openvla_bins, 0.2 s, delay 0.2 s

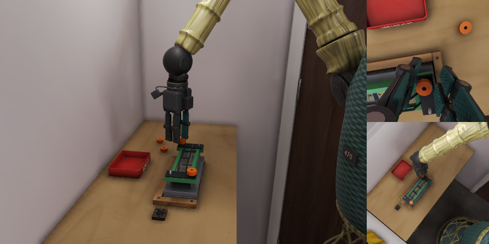R -20 39 1011, -2 94 34, 58 -27 77, 32. Camera 1364, 1 -94 -34

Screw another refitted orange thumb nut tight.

127 129 126 128 95 118 73
